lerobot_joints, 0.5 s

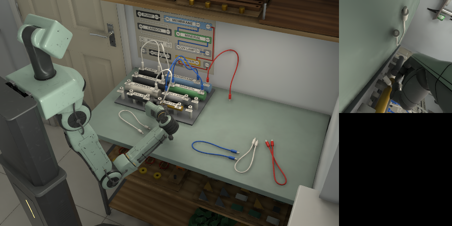R joints 15 6 111 73 -84 -144, 617 90 65, 89 37 -24, -39 92 -4, 0, tips 23 49 129, 24 72 131, 8 52 90, -13 49 80. Torso joints 532. Base. Camera -415 -946 1249, 55 52 -65, 66 -75 -4
{"j1.pos": 15.5, "j2.pos": 5.5, "j3.pos": 111.2, "j4.pos": 72.5, "j5.pos": -83.7, "j6.pos": -143.9, "grip.pos": 0, "thumb_x.pos": 22.6, "thumb_y.pos": 49.2, "thumb_z.pos": 128.9, "index_x.pos": 24.0, "index_y.pos": 72.1, "index_z.pos": 130.7, "middle_x.pos": 7.9, "middle_y.pos": 52.1, "middle_z.pos": 89.6, "ring_x.pos": -13.5, "ring_y.pos": 48.6, "ring_z.pos": 79.7, "t1.pos": 531.5, "forward.pos": 0.0, "left.pos": 0.0, "turn_left.pos": 0.0}

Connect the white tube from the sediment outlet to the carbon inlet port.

{"j1.pos": 16.6, "j2.pos": 6.4, "j3.pos": 118.0, "j4.pos": 72.5, "j5.pos": -87.0, "j6.pos": -136.8, "grip.pos": 0, "thumb_x.pos": 25.7, "thumb_y.pos": 68.0, "thumb_z.pos": 117.9, "index_x.pos": 28.0, "index_y.pos": 53.9, "index_z.pos": 120.7, "middle_x.pos": 7.9, "middle_y.pos": 52.1, "middle_z.pos": 85.6, "ring_x.pos": -13.5, "ring_y.pos": 48.6, "ring_z.pos": 75.7, "t1.pos": 531.6, "forward.pos": -0.2, "left.pos": 0.0, "turn_left.pos": 0.0}
